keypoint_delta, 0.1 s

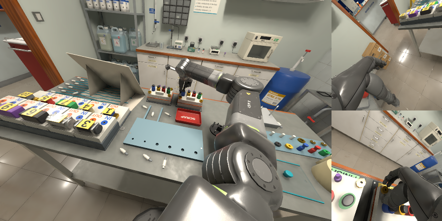R 144 402 691, 0 100 0, 44 0 90, 28, tips 15 25 124, 24 68 126, 7 69 126, -10 40 66, -22 39 60. L -513 147 -327, 0 100 0, 74 0 -67, 96, tips 15 12 123, 21 -106 124, 4 -106 125, -13 -107 122, -28 -104 102. Base. Head -48 38. Camera 477, 5 66 75, 100 -7 0

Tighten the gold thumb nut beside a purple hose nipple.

R500500500508500508492500491t500505500i500494500m500494500r500500500l500500500 L501500500 B500500500
